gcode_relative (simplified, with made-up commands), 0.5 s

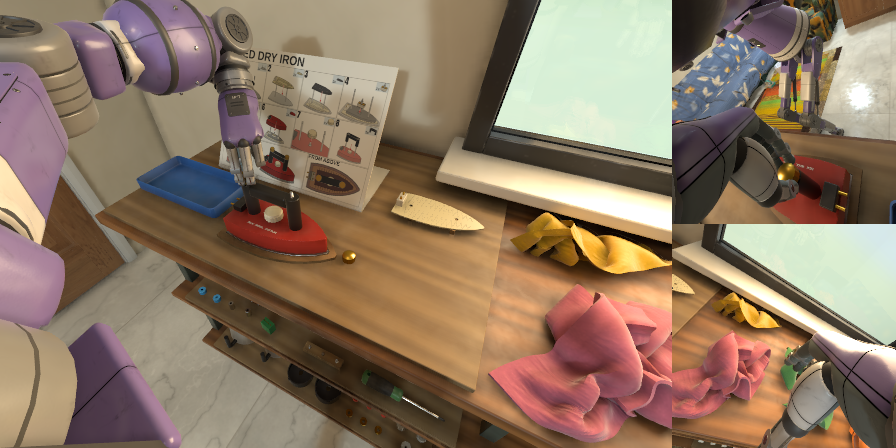R 462 -202 217, 0 0 -100, 100 0 0, 96, tips 15 -12 123, 21 106 124, 4 106 125, -13 107 122. L 419 485 149, 1 1 -100, 53 85 1, 17, tips 15 -29 124, 24 -61 125, 7 -62 125, -10 -41 63. Base. Head 41 43. Camera 175 54 457, 55 48 -68, 65 -76 0

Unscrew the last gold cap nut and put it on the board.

T2 G91 G1 X0.2 Y-0.3 Z-0.5 A0.0 B0.5 C59.1 S1.9
T2 M100 (thumb) 0.2 -4.1 -1.2
T2 M100 (index) -1.0 3.2 -1.2
T2 M100 (middle) 0.2 2.2 -0.4
T2 M100 (ring) 0.0 -0.1 -4.7
